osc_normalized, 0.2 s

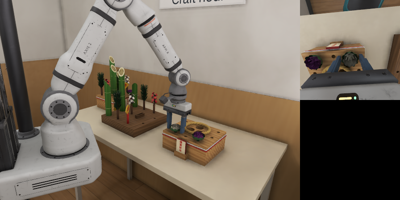R 502 -17 104, -2 0 -100, -43 90 1, 57. Base. Camera 70 -748 507, 37 87 -31, 92 -39 1

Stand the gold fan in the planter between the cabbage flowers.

[-0.009, 0.024, 0.196, 0.002, -0.011, 0.014, -0.04, 0.000, 0.000, 0.000]
